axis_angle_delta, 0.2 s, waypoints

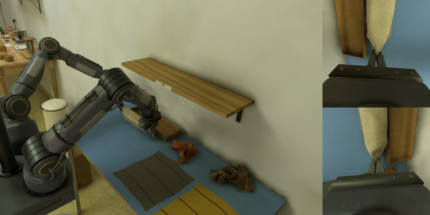R 595 -131 82, 32 18 -93, 95 0 33, 3. L 597 152 82, 32 -17 -93, -95 0 -33, 5. Base. Camera -74 -911 784, 60 64 -48, 75 -66 6

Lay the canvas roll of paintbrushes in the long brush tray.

right position: 2.4 0.2 -0.2; rotation: 0.03 -1.00 0.00 4.0; gripper: 0.4
left position: 2.4 0.2 -0.1; rotation: -0.09 -1.00 0.00 4.0; gripper: 0.0
base: 0.0 0.0 0.0
